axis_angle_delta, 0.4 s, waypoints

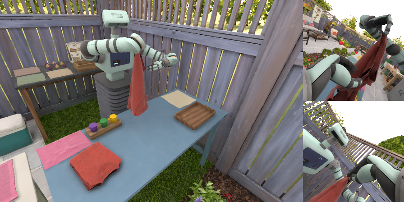R 432 -84 571, -51 50 -70, -50 49 71, 0, tips 9 36 104, 18 37 104, 2 43 108. L 436 7 425, -62 -74 -26, -77 64 1, 24, tips 13 -21 105, 18 -58 105, 4 -57 105. Base. Camera 1176 -657 775, -61 59 -53, 67 74 4

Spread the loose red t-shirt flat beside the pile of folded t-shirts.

right position: 0.0 0.0 0.0; thumb: 0.8 2.7 -1.4; index: -0.3 -1.6 -0.9; middle: 0.2 -1.5 -0.9
left position: -1.4 -1.7 -0.5; rotation: 0.53 0.51 0.68 0.7; gripper: 2.3; thumb: 0.0 0.0 0.0; index: 0.0 0.0 0.0; middle: 0.0 0.0 0.0
base: 0.0 0.0 0.0
